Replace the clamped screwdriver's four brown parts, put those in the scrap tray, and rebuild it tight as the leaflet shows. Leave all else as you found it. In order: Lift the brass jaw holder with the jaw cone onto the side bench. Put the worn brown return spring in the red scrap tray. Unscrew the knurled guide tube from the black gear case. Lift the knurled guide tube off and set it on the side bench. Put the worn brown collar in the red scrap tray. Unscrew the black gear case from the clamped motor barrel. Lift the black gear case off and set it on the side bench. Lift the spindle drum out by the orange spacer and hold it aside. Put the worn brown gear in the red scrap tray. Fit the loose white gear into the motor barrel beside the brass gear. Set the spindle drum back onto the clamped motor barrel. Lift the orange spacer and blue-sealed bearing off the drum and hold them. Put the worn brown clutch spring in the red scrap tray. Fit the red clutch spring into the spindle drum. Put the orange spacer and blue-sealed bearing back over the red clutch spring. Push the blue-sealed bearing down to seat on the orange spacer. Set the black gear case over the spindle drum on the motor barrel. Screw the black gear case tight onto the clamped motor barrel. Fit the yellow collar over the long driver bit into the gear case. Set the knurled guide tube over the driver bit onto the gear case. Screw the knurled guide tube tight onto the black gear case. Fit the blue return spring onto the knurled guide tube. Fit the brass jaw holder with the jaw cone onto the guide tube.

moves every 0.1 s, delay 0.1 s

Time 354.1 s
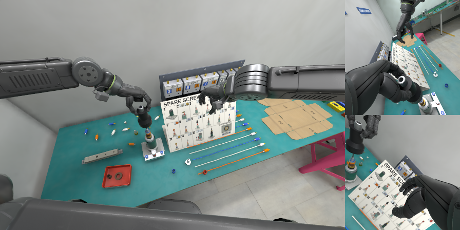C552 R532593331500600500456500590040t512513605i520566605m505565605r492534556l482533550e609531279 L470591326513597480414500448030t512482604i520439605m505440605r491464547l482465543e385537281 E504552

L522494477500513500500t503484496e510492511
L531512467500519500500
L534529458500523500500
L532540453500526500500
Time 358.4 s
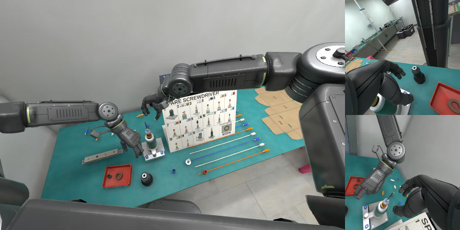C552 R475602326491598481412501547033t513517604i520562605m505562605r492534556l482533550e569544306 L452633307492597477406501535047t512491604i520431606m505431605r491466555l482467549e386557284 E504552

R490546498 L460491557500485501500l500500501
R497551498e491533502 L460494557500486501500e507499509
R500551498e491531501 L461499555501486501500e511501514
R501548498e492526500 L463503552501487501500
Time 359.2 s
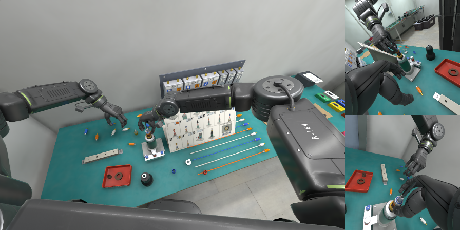C553 R471629326490597478408500540033t513517604i520562605m505562605r492534556l482533550e564561307 L430633337499597475400501508047t512491604i520431606m505431605r491466555l482467550e390559289 E504552

hold
hold
hold
L501500499500500500500
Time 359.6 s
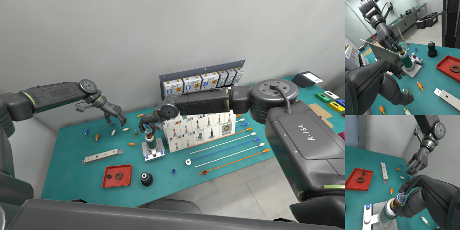C552 R470630326490597478408500540033t513517604i520562605m505562605r492534556l482533550e563561307 L429634339498597476400500507047t512491604i520431606m505431605r491466555l482467550e390559289 E504552

hold
Rt500505500i500495500m500496500
R501500498
Ri500495500m500496500
Rt500504500i500495500m500496500
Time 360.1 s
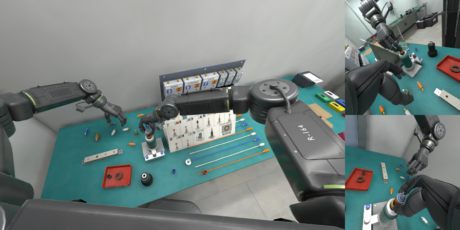C553 R470630326490597478409500540025t513520604i520558605m505558605r492534556l482533550e563561307 L429634339498597476400500507047t512491604i520431606m505431605r491466555l482467550e391560289 E504552

Ri500495500m500496500
Rt500504500i500495500m500496500
Rt500499500i500499500m500496500
Rt500501500i500499500m501500500
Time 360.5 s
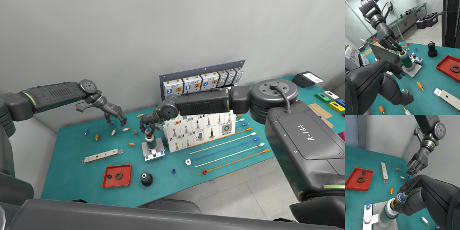C552 R470631326490597478409500540019t513522605i520553606m505554605r492534556l482533550e563561307 L429634339498597476400500507047t512491604i520431606m505431605r491466555l482467550e391560289 E504552

Rt501511497i499495498m500497498r500500498l500500499
Rt502521494i498490497m499493497l500500498
Rm499492497r500500497
Rt501518494i499490497m500491497l501500498
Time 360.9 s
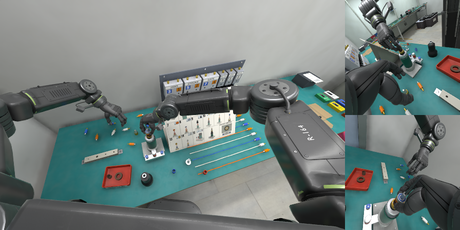C553 R470631326490597478409500540016t513525604i520552605m505554605r492534554l482533549e563561307 L429634339498597476400500507047t512491604i520431606m505431605r491466555l482467550e391560289 E504552

Rt501518494r500500498l501500498
Rt501519493i499489496m500491496r500500498
Rm499490496r500500498l500500498
Rt502520493r500500498
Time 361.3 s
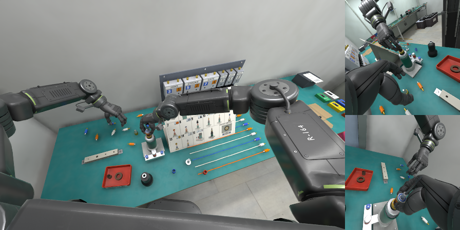C553 R470631326490597478409500540015t512525604i521551605m505553605r492534552l483533547e563561307 L429634339498597476400500507047t512491604i520431606m505431605r491466555l482467550e391560289 E504552

Rr500500498l500500498
Rt503521492r500500498
Rm500489495r500501498l500501498
Rt503522492i497489496
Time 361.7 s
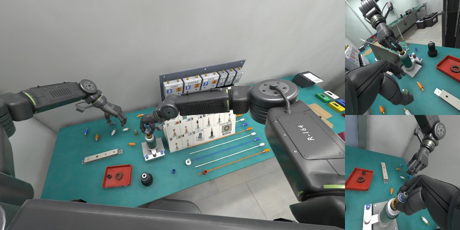C553 R470631326490597478409500540015t513525604i521551605m505553605r492534549l482533544e563561307 L429634339498597476400500507047t512491604i520431606m505431605r491466555l482467550e391560289 E504552

R501496499r500501499
R501491499t503523491r500501499l500501499
R501484499
R502476498t503524491i498488496m500488495
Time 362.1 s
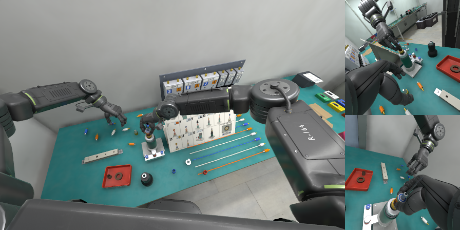C553 R471629326490597478409500540015t513525604i520551605m505553605r492535548l482535543e564560307 L429634339498597476400500507047t512491604i520431606m505431605r491466555l482467550e391560289 E504552

R510470496t503524490i498487495r499501499
R524466494t503525490
R540468491e539479492
R555473489e553481486
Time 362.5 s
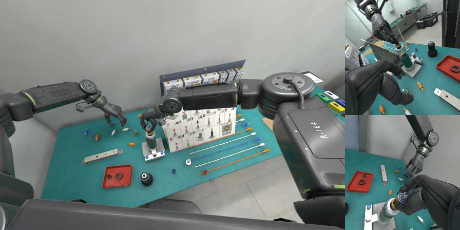C553 R476620325490597478409500541015t513525604i520551605m506553605r491536547l482535543e571555306 L430634339499597476400500507047t512491604i520431606m505431605r491466555l482467550e391560289 E504552

R564480487e560487479
R570487486e562492473 Le502500502
R570495485e560499469
R569503485e557503466
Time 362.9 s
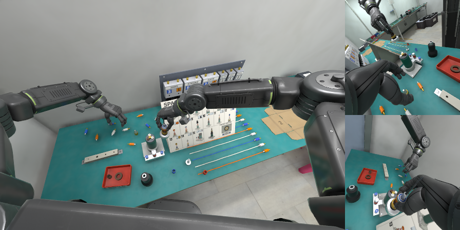C553 R496615321490597478409499541015t512525604i520551605m506553605r491536547l482535543e589551299 L429635339498597476400500507047t512491604i520431606m505431605r491466555l482467550e390560289 E504552

R559511487e547508468
R545517490e532510476
R528517493
R515512496
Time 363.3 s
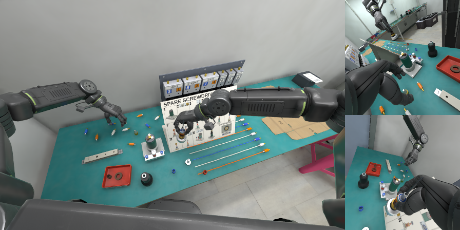C552 R511619318490597478409500540015t512525604i520551605m506553605r491536547l482535543e602553291 L429634339498597476400500507047t512491604i520431606m505431605r491466555l482467550e390560290 E504552

Rt505525490m498487494
hold
hold
hold
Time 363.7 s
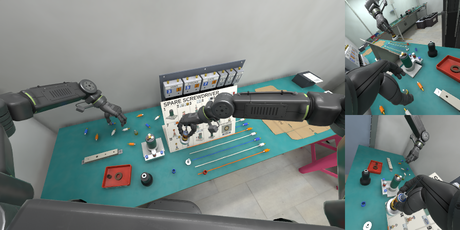C553 R513621318490597478409500540014t515525604i520551605m504552605r491536547l482535543e603554290 L429634339498597476400500507047t512491604i520431606m505431605r491466555l482467550e390559289 E504552

hold
Rt501525489m500489495
hold
Lt500502500i499497500m500503499
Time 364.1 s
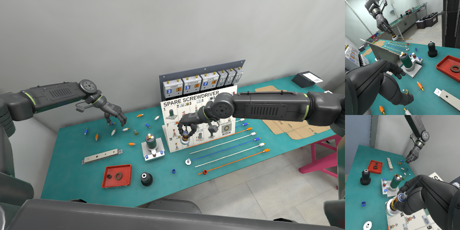C552 R513621318490597478409500540014t515525604i520551605m504552605r491536547l482535543e603554290 L429634339498597476400500507047t512491604i520431606m505431605r491466555l482467550e390559290 E504552

Lt500508501i497490500m499515491
Lt500515500i495485499m499527477
Lt501516499i495485498m500527467
Lt501512498m499515470
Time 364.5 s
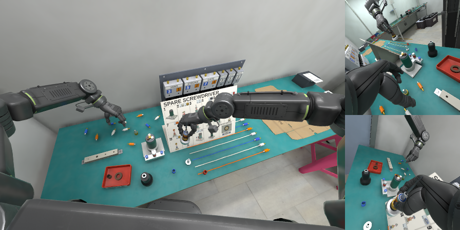C552 R513621318490597478409500540014t514525604i520551605m504552605r491536547l482535543e603554290 L429634339498597476400500507053t512502605i517418606m505454588r491466555l482467550e390559290 E504552

Rt501524490
Li498499500m501502494
Li499499500m501500497
hold
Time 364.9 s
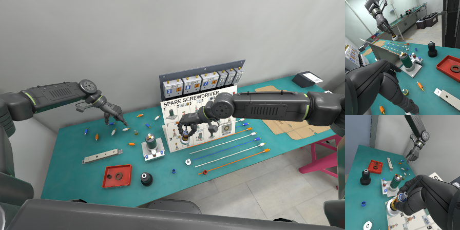C552 R513621318490597478408500540014t514525604i520551605m504552605r491536547l482535543e603554290 L429634339498597476400500507061t513511603i513411604m505464564r491466555l482467550e390559290 E504552

L503498498501501500500t500492502i500503501
L514496493503504500500t500486502i500508502
L529494487505508499500t500484501i500511501
Rt500524490 L546492480507512499500t500489500i500513500
L559491474509515498500t500491500i500511500e502493503
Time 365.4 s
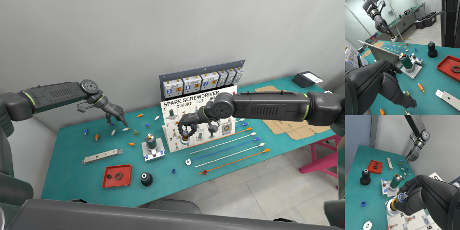C553 R513621318490597478408500540014t513525604i520551605m504552605r491536547l482535543e603554290 L434633337498598479401500512041t513496605i513422606m505463563r491466555l482467550e390559289 E504552

L567492471511517497500t500488500i500512500e506494507
L570495470511518497500t500488500i500512500e510495511
L567501471511518496500t500490500i500511500e516500516
L560508473510517496500t500501500i500503500e519505518
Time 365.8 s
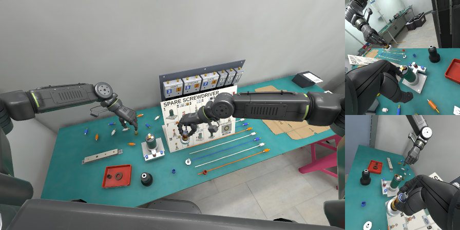C552 R513621318490597478408500540014t511525604i520551605m504553605r491536547l482535543e603554290 L454632329497600491404500529020t513483605i513437605m505463563r491466555l482467550e392557292 E504552

L545517479508514496500t500495499i500508499m500500498r500500499l500500499e518509516
L529524485505510497500t500497500i500504500m500501500r500500501l501500500
Rt503524491m501487494 L515527492503506498500t500495499i500505499m500501500r500500499
L506525496t500499500i499500500m500500501r500500501l500500501
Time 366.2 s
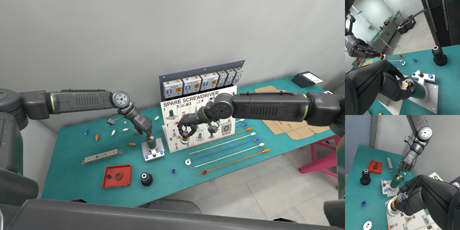C552 R513621318490597478408500540014t511525604i520551605m504553605r491536547l482535543e602554290 L468637324499600499410500543012t513479605i513444605m505464562r492466555l482467550e397560296 E504552

L502518498
hold
hold
hold
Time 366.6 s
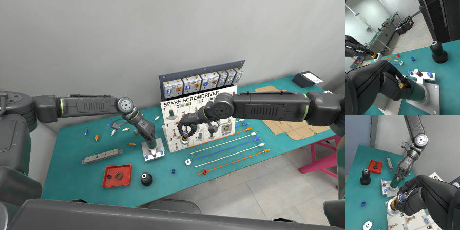C553 R513621318490597478409500540015t511525604i520551605m505553605r491536547l482535543e603554290 L469643323500600500410500545012t513478604i512444605m505464563r492466556l482467550e398563297 E504552

Rt504525490 Lr500500499
hold
Lt499497500i500502500
Lt499495500i500504500
Lt500495500
Rt505525490 Lt500495500i500505500
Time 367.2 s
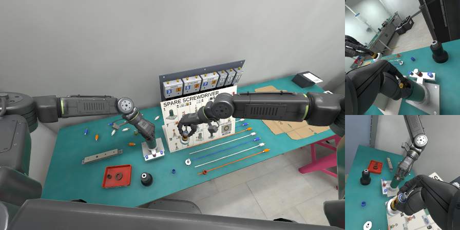C552 R513621318490597478409500540015t511525604i520551605m505553605r491536547l482535543e602554290 L469643323500600500410500544008t512475605i512445605m505464563r492466555l482467550e398563297 E504552

Lt500495500i500505500
Lt500495500i501505500
Lt500500499i501506500
Lt500498500i500504500
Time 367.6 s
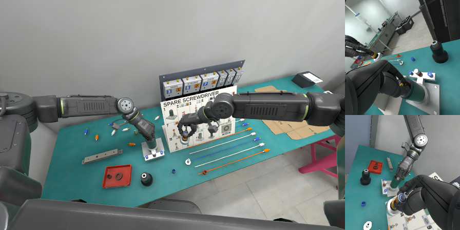C552 R513621318490597478409500540015t512525604i520551605m505553605r491536547l482535543e602554290 L469643324500600500410500544003t513471605i513449606m505463563r492466555l482467550e398563297 E504552

Lt501493498i501506498m500500499l501500499
Lt501487496i502510496m500500497r500500498l501500498
Lt502484494i503513494
Lt502485495m500500497r500500497l500500498
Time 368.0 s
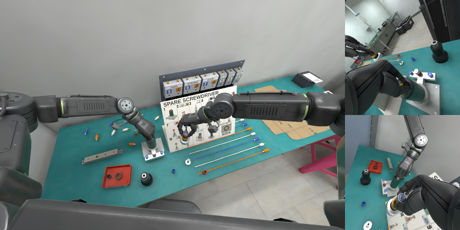C552 R513621318490597478408500540015t512525604i520551605m505553605r491536547l482535543e602554290 L469643324500600500410500544000t512470604i514451605m505463561r492466554l482467549e398563297 E504552

Lm500500497l500500498
Li501513495r500500498
Lt504486495m500500497r500500498l501500498
hold
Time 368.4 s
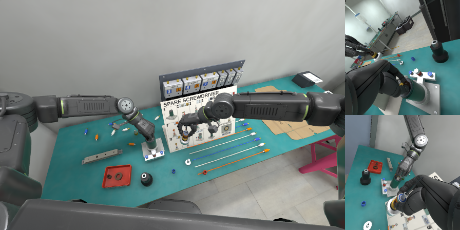C553 R513621318490597478408500540015t512525604i520551605m505553605r491536547l482535543e602554290 L469643323500600500410500544000t511469604i514452605m505463557r492466552l482467547e398563297 E504552

Lm500500497r500500498l500500498
hold
L500499498
L499493498t505486495m500499498r500499498l500499498
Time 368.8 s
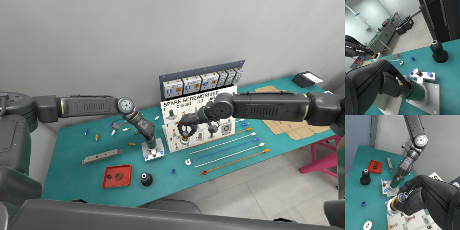C553 R513621318490597478409500540015t512525604i520551605m505553605r491536547l482535543e602554290 L469643323500600500410500544000t511469604i514451605m506463554r492467549l482467545e398563297 E504552

L499486498500499500500
L497478496500498500500
L492473491500495500500t503489496i502511496r500499499l500499499
Rt505525490i498488496 L479476481500491500500t501493498i501507498e473484476
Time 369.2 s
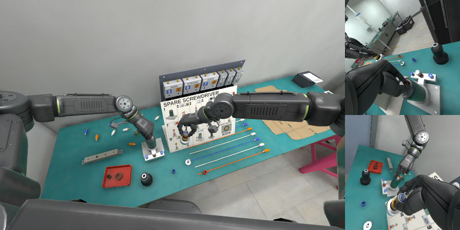C553 R513621318490597478408500540015t512525604i520551605m505553605r491536547l482535543e602554290 L468638323500600500410500543000t515469604i514451605m506462553r492466547l482466543e395560295 E504552

L465482470500487500500t500495499i501506499m500500501r500499500l500500501e461484460
L454494460500483500500t500493498i501507498
L449506454500481500500t500491498i501509497
L448519453500480500500t500490497i501511496
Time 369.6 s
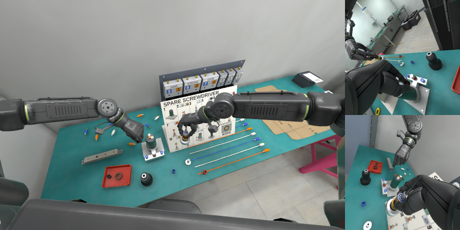C553 R513621318490597478408500540015t514525604i520551606m505553605r491536547l482535543e603554290 L456634312500600501404500528000t515469605i513451606m506462553r492465548l482465544e383556280 E504552

L451531455499480500500t500488496i502512496r499499500l500499499
L457543461499481500500t500487495i502513495m500500499
L463553467500481500500r500499499
L472561475500481500500t500489496i502511496
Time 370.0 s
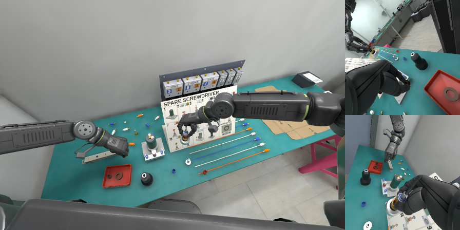C552 R513621318490597478409500540015t515525604i520551606m505553605r491536547l482535543e603554290 L442646300501600500400501506000t514468604i513451605m506462553r491464547l481465543e375559263 E504552

Rt502524490i498487495m499488494 L481564482500482501500t500488496i502513495
L489560490500487501500
L495552494500492501500t500487495
L498539497
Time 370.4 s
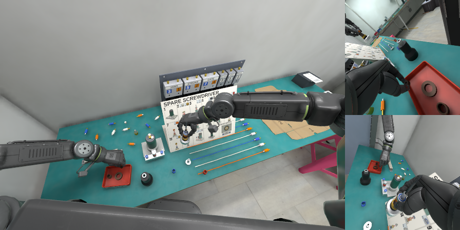C552 R513621318490597478409500540014t515525604i520551605m504552605r491536547l482535543e603554290 L437665296501600499400501490000t514469604i513452605m506462553r492464547l481465543e376565265 E504552

L500527498
L500515499
Rt501524490 Lt501490497i502511496
Lt500494498i501507497
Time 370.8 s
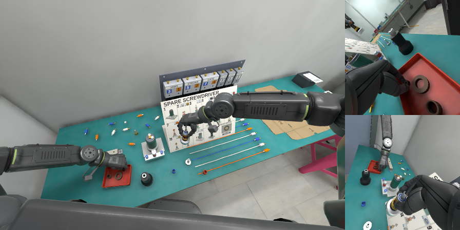C552 R513621318490597478409500540014t514525604i520551605m504552605r491536547l482535543e603554290 L437672296500600500401500489000t513469604i513452605m506462553r492464547l481465543e378569267 E504552

Lt500492497i501508497
Lt500490497i501510497
Li502511496
Lt500491497i501509497
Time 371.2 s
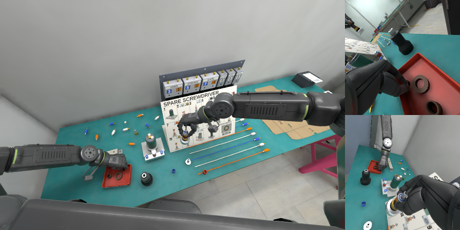C552 R513621318490597478409500540014t514525604i520551605m504553605r491536547l482535543e602554290 L436672296500600500401500489000t513469604i513452605m506462553r492464547l481465543e378569267 E504552

Lt500497499i500503499
L500500499t500501500i500499500
R500499499 Lt500501500i500498500
Rt501524491 Lt500502500i500498500
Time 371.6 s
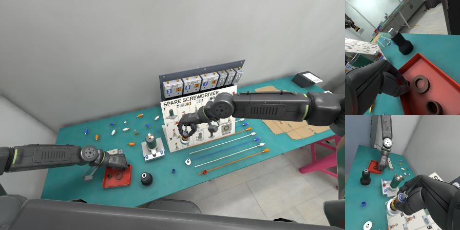C552 R513621318490597478409500540014t514525604i520551605m504553605r491536547l482535543e602554290 L436672296500600500401500489001t513470605i513450605m506462553r492464547l481465543e378569267 E504552

L501499499t500503500i499497500
L501497499t500507500i499494500m500500502r500501501l500500501
L501486499t500509500i499492500l501502504
L501473500500499500500m500501506r500502505l500501503
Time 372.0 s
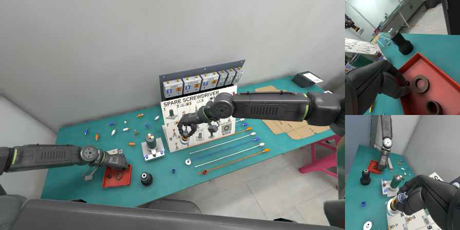C552 R513621318490597478408500540014t513525604i520551605m504553605r491536547l482535543e603554290 L436671296500600500401500489008t513475604i513446605m506462554r492464547l481465543e378569267 E504552

L503460505501496500500t499502500i500499500m500501503r500501503l501502504
L507454513500492500500m500502504r500501505l500500502
L514454529500487500500m500501503
L519458545500483500500t500499500r500500504l500500501
